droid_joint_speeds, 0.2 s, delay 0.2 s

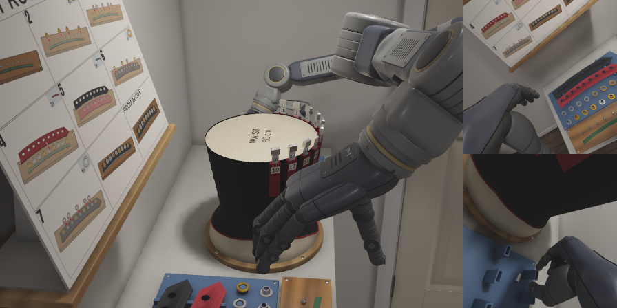R joints 53 65 -85 51 103 -55 -95, 612 -337 67, 31 -12 -94, 31 95 -2, 11, tips 15 28 124, 15 66 126, 6 43 74, -10 40 66, -21 40 59. L joints -14 101 72 106 -68 -104 -86, 430 392 363, 0 0 -100, -100 0 0, 96, tips 15 12 123, 21 -106 124, 4 -106 125, -13 -107 122, -28 -104 102. Torso joints 622. Base. Camera 445 861 728, 14 -87 -46, -99 -14 -5

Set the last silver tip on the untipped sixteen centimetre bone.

[0.01, -0.02, 0.00, 0.01, -0.01, 0.02, -0.01, 0.88, 0.000, 0.000, 0.000, 0.000, 0.000, 0.000, 0.000, 0.000, 0.000, 0.000, 0.000, 0.000, 0.000, 0.000, 0.000, 0.00, 0.00, 0.00, 0.00, 0.00, 0.00, 0.00, 0.00, 0.000, 0.000, 0.000, 0.000, 0.000, 0.000, 0.000, 0.000, 0.000, 0.000, 0.000, 0.000, 0.000, 0.000, 0.000, -0.001, 0.000, 0.000, 0.00]
